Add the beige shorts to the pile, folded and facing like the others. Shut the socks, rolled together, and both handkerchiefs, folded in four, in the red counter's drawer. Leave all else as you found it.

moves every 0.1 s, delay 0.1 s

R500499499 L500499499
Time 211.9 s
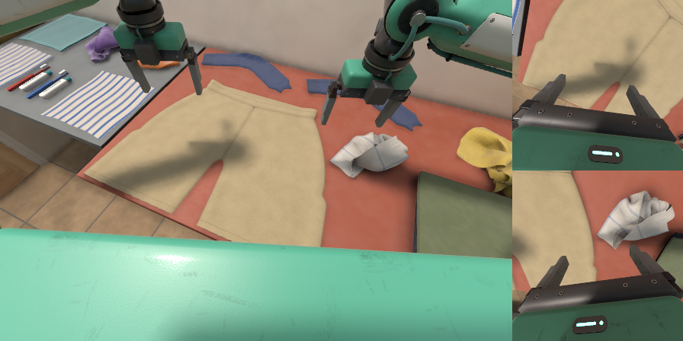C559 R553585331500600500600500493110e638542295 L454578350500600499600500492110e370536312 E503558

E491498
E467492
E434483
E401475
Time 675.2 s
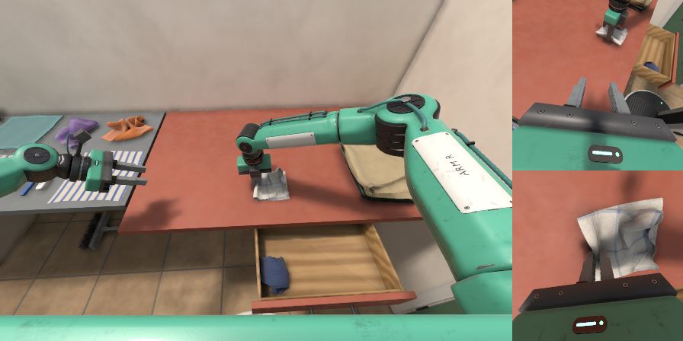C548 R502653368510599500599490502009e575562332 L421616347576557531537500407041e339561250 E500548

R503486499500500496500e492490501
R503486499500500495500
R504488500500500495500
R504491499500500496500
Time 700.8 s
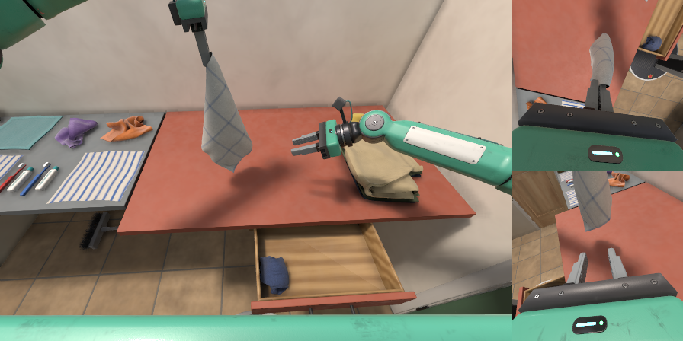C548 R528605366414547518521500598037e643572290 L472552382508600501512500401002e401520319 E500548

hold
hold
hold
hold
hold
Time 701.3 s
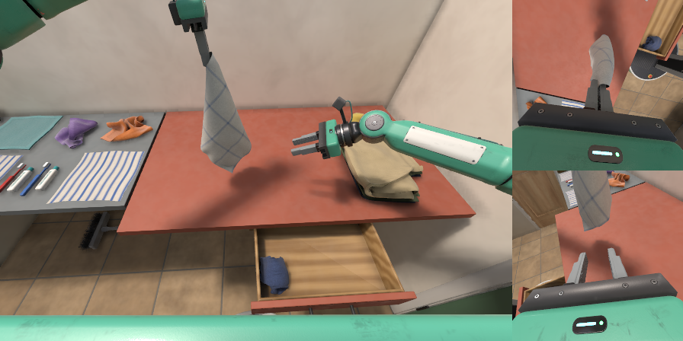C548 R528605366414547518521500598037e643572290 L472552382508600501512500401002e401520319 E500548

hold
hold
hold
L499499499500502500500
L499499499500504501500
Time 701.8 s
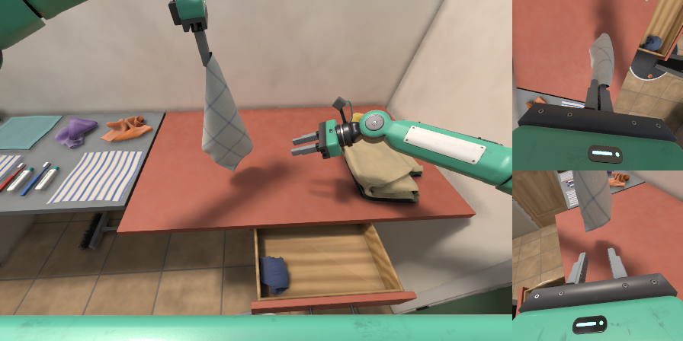C548 R528605366414547518521500598037e643572290 L472552382508600501512500401002e401520319 E500548

L499499499500505502500
L499500498500507503500
L499500498500509504500
L499499499500510504500
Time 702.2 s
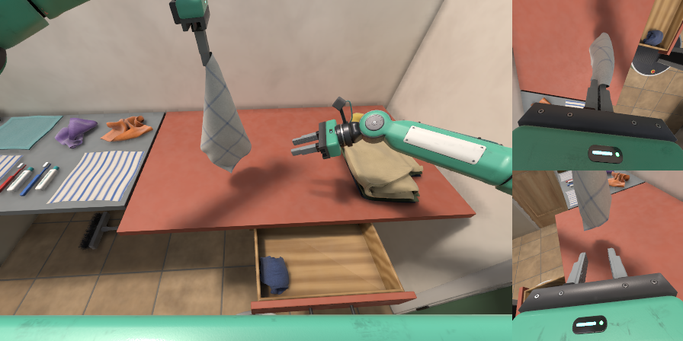C548 R528606366414547518521500598037e643572290 L471552382506600501505500400002e402520320 E500548

L499499499500512505500
L499499499500514505500
L499500499501514506500
L499500499501514506500
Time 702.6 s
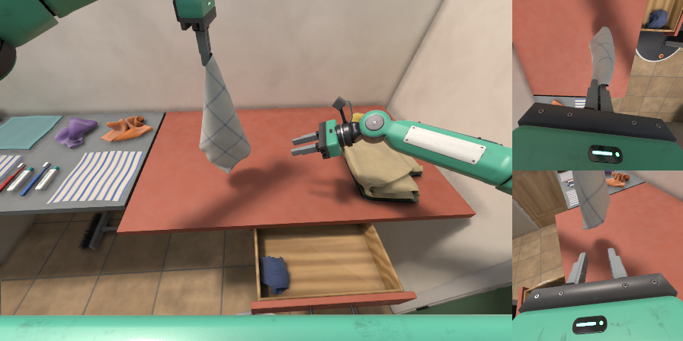C548 R528606366414547518521500598037e643572290 L471552382499600500487500401002e405519321 E500548

L499499499502515506500e508496501
L499499499502515505500
L499499499502514505500
L498499499502514505500
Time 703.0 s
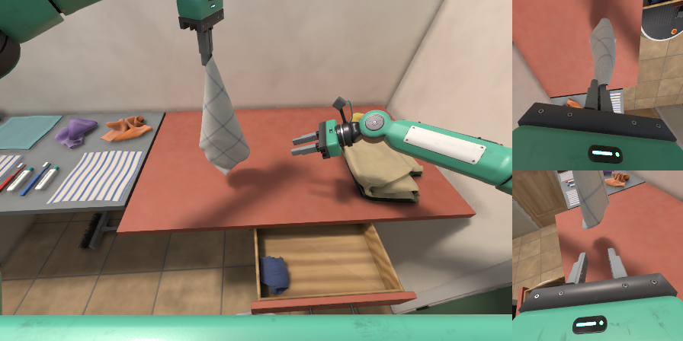C548 R528605366414547518521500598037e643572290 L471552382491599504466500406002e407518321 E500548

L498499499503514505500
L499499499503515505500
L499500499503515505500e501497499
L499500499503515504500
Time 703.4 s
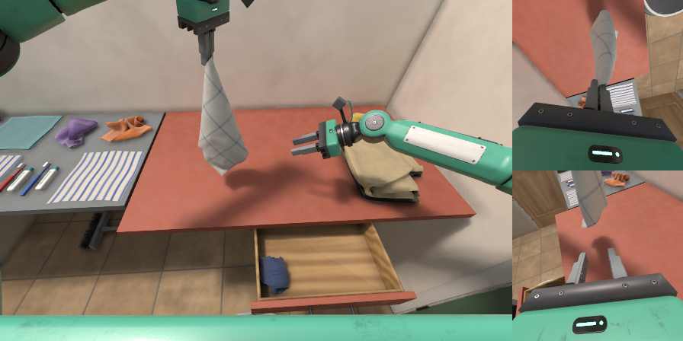C548 R528605366414547518521500598037e643572290 L471552383484598510446500416002e408517321 E500548

L499499499504514504500
L498499499504514504500
L498499500504514504500
L499499500504515504500
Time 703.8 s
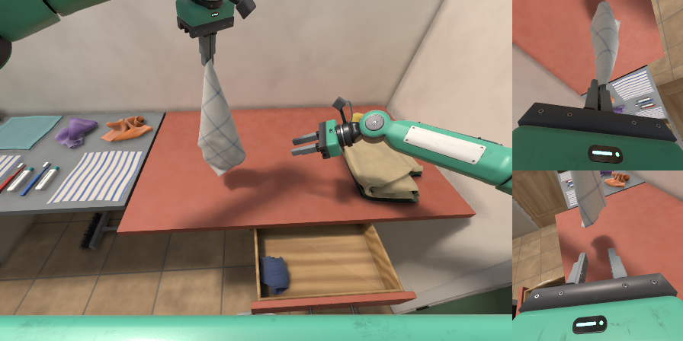C548 R528606366414547518521500598037e643572290 L471553383481597518431500427002e406516320 E500548

L499499499505515503500
L499499498505514503500
L498499499505514503500e492499496
L498499499505514503500
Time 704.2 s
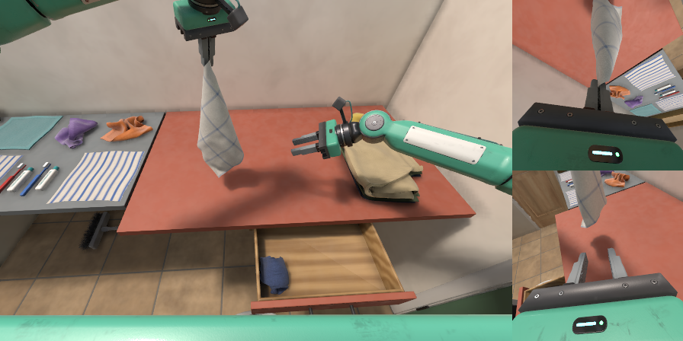C548 R528606366414547518521500598037e643572290 L471553383481594529416500446002e403517319 E500548

L499499499505515502500
L499500500505515502500
L499500500505515502500
L499499499505514501500
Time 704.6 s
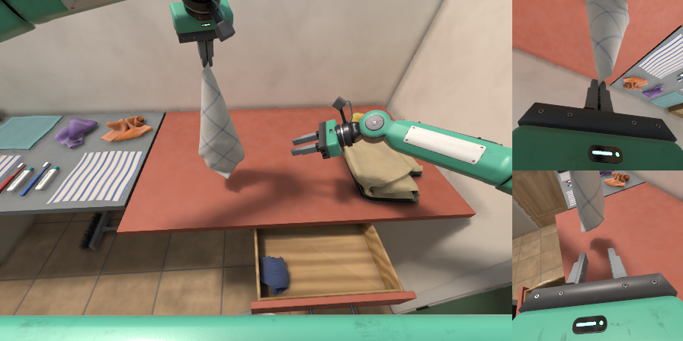C548 R528605366414547518521500598037e643572290 L471553383486590540406500466002e398517317 E500548

L499499499504515500500
L498499499501515500500
L498499499500515500500e490506497
L499500499500516500500
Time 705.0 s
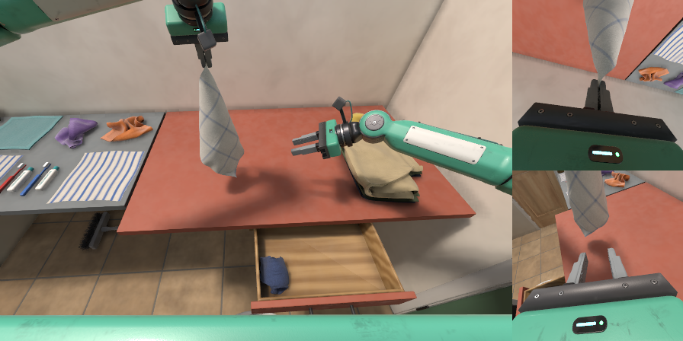C548 R528605366414547518521500598037e643572290 L471553384494588547401500488002e393519315 E500548

L499500499500516500500
L499500499500515500500
L499499500500515500500
L499499500500516500500
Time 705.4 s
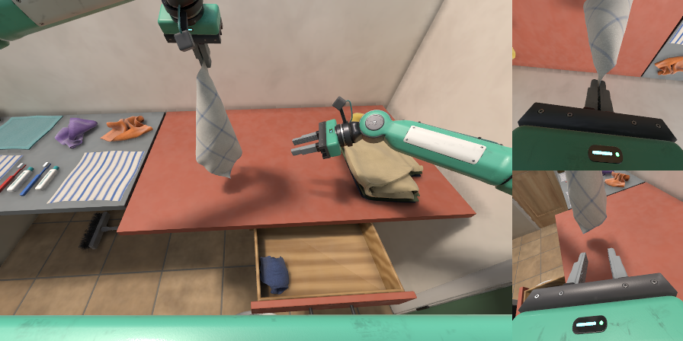C548 R528605366414547518521500598037e643572290 L471553384505588547401500511002e388522314 E500548

L499500499500516500500
L498499499500515500500e493506498
L499499499500515500500
L499499499500515500500
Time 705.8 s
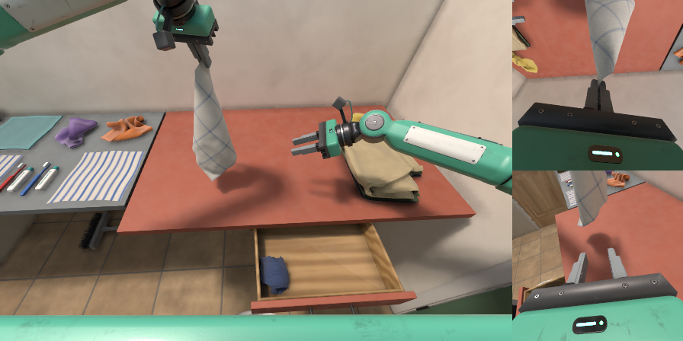C548 R528605366414547518521500598037e643572290 L470553384516588544406500534002e384525313 E500548

L499500499500514500500
L499499499500513500500
L499499499500510499500
L499499499501508499500
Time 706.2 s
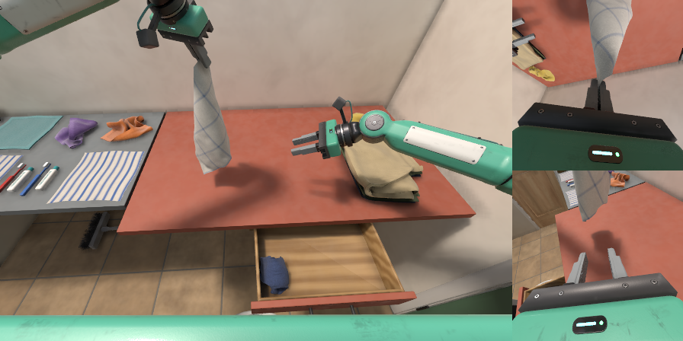C548 R528605366414547518521500598037e643572290 L470553384524589540415500553002e382528312 E500548

L500499499501506500500
L500499499500505500500
hold
hold
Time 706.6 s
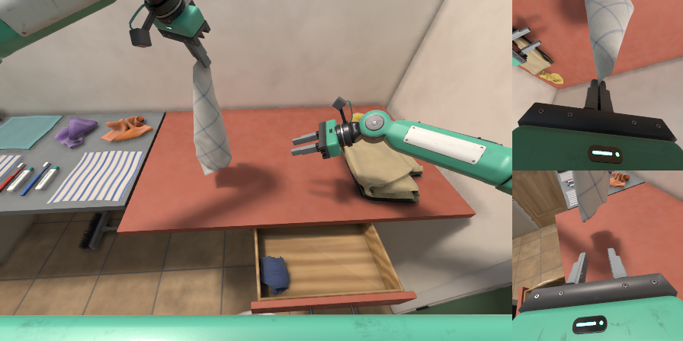C548 R528605366414547518521500598037e643572290 L470553384529588537421500561002e381530312 E500548

hold
hold
hold
L500499498
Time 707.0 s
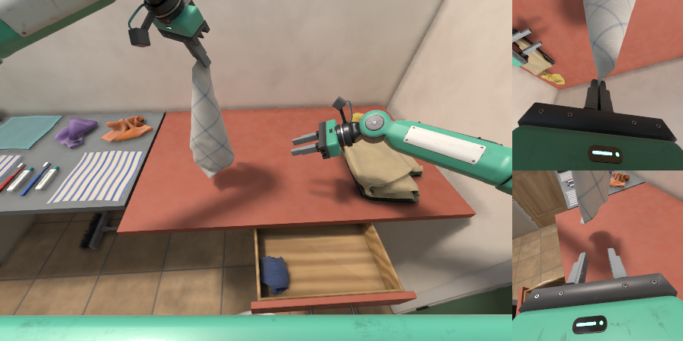C548 R528605366414547518521500598037e643572290 L470553384529588537421500561002e381530312 E500548

hold
hold
hold
hold
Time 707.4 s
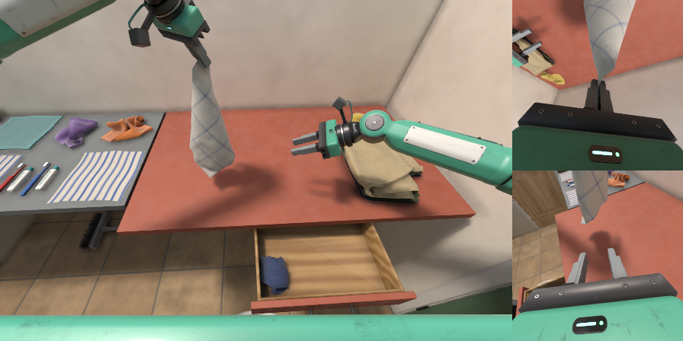C548 R528605366414547518521500598037e643572290 L470553384529588537421500561002e381530312 E500548

hold
hold
hold
hold
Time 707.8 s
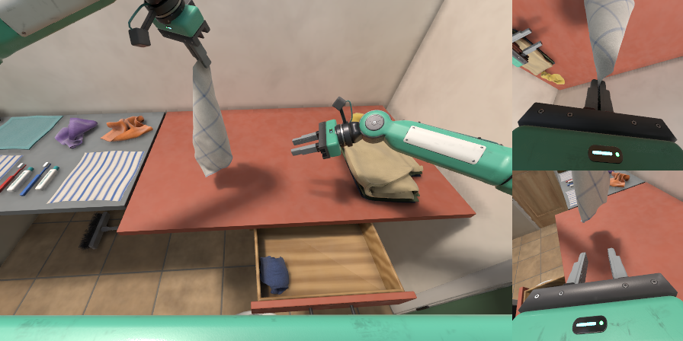C548 R528605366414547518521500598037e643572290 L470553384529588537421500561002e381530312 E500548

hold
hold
hold
hold
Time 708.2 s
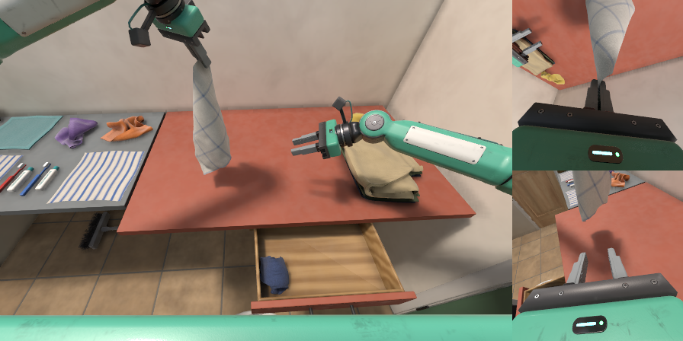C548 R528605366414547518521500598037e643572290 L470553384529588537421500561002e381530312 E500548

hold
hold
hold
hold
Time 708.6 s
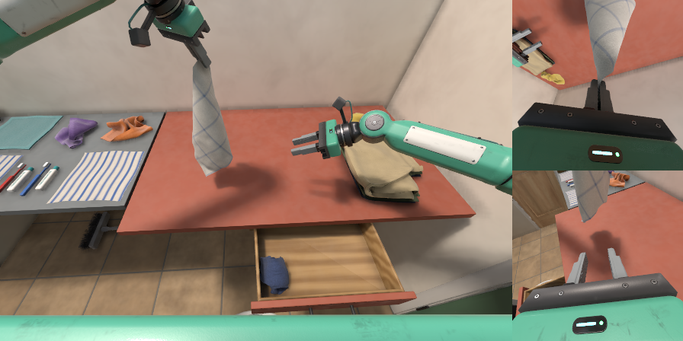C548 R528605366414547518521500598037e643572290 L470553384529588537421500561002e381530312 E500548

hold
hold
hold
hold
